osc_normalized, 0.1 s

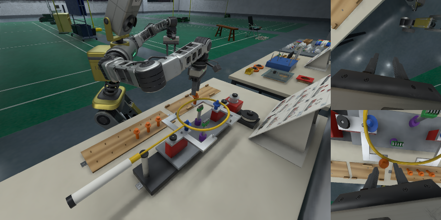R 443 -229 209, -1 -1 -100, -47 -88 1, 42. L 330 270 244, 0 1 -100, -100 9 0, 40. Base. Camera 300 -882 559, 0 81 -58, 100 1 1

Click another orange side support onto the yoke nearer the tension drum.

[-0.090, -0.033, 0.038, 0.001, -0.001, 0.188, 0.24, 0.000, 0.000, 0.000, 0.000, 0.000, 0.000, 0.27, 0.000, 0.000, 0.000]
